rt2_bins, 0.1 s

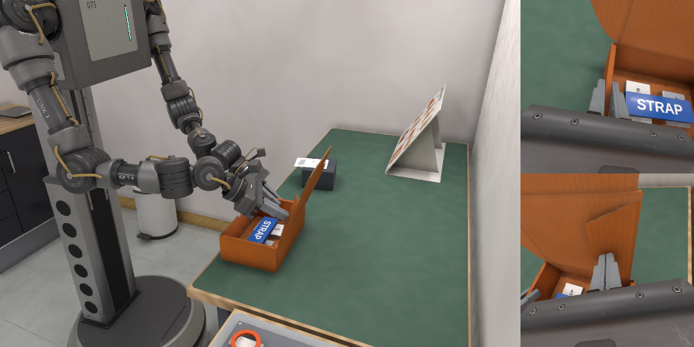R 695 -192 966, 78 27 -57, 33 -94 0, 0. L 621 1 886, 79 -6 -61, -8 -100 0, 9. Base. Camera 929 -986 1476, -31 85 -43, 94 33 -3

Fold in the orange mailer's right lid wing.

0 128 128 128 128 128 128 243 128 128 128 128 128 128 255 128 128 128
